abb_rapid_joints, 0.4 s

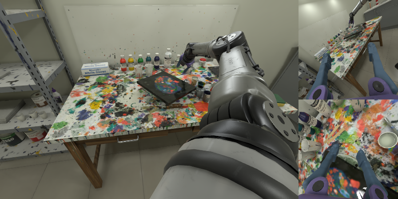R joints -59 103 21 40 -55 36 54, 415 -906 892, 41 -43 -80, -87 8 -49, 50. L joints 42 19 -25 83 -68 75 -75, 535 43 994, -8 -99 -7, -98 10 -19, 100. Torso joints 180. Camera 91 -69 1282, 47 -64 -62, -81 -59 0
T_ROB_R: MoveAbsJ [-58.6,103.2,21.4,39.7,-54.7,36.2,54.4], vmax, fine, tool0;
T_ROB_R: g_MoveTo 49.6;
T_ROB_L: MoveAbsJ [41.7,18.9,-25.4,82.8,-68.0,74.9,-75.2], vmax, fine, tool0;
T_ROB_L: g_MoveTo 100.0;
Set_torso [179.8];

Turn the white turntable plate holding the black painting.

T_ROB_R: MoveAbsJ [-56.2,104.0,17.2,39.6,-52.0,36.1,53.5], vmax, fine, tool0;
T_ROB_L: MoveAbsJ [42.1,18.9,-25.4,83.0,-68.0,74.8,-74.6], vmax, fine, tool0;
Set_torso [163.5];
